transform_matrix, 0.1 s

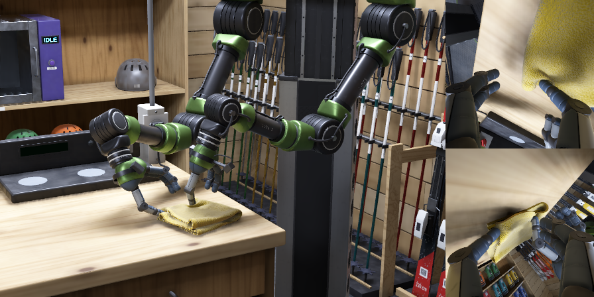R 596 -272 943, -33 68 -65, -83 12 54, 66, tips 0 -42 146, 12 41 146, -12 41 146. L 512 -203 939, -30 -15 -94, 91 -33 -24, 65, tips 0 42 146, 12 -41 147, -12 -41 147. Camera 2268 363 1561, -93 -27 -26, -28 96 0
right matrix: -0.444 -0.834 -0.328 0.596 -0.721 0.115 0.683 -0.272 -0.532 0.539 -0.652 0.943; gripper: 0.066; thumb: 0.000 -0.042 0.146; index: 0.012 0.041 0.146; middle: -0.012 0.041 0.146
left matrix: 0.272 0.914 -0.302 0.512 0.933 -0.327 -0.149 -0.203 -0.235 -0.241 -0.942 0.939; gripper: 0.065; thumb: 0.000 0.042 0.146; index: 0.012 -0.041 0.147; middle: -0.012 -0.041 0.147

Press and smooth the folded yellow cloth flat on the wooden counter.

right matrix: -0.446 -0.832 -0.331 0.596 -0.722 0.116 0.682 -0.271 -0.529 0.543 -0.652 0.941; gripper: 0.067; thumb: 0.000 -0.043 0.146
left matrix: 0.272 0.914 -0.302 0.507 0.933 -0.327 -0.148 -0.201 -0.234 -0.241 -0.942 0.937; gripper: 0.066; thumb: 0.000 0.042 0.145
